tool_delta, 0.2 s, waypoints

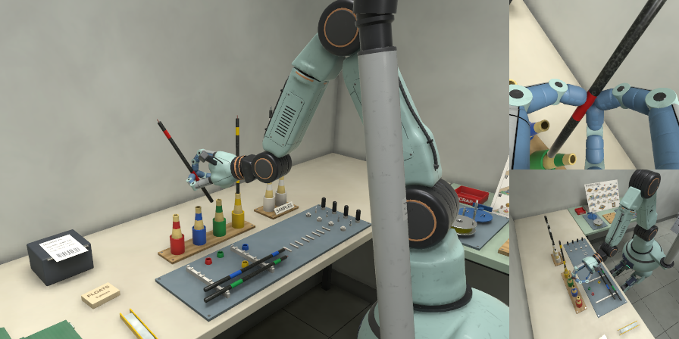R -161 386 1078, -81 27 52, 40 -39 83, 7, tips 0 -17 133, 7 5 133, -7 5 133. Base. Camera 603, 0 33 94, 100 -1 0

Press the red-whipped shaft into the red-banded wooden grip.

R533481508500519527493t500504498i497497497m504497497 B500500500
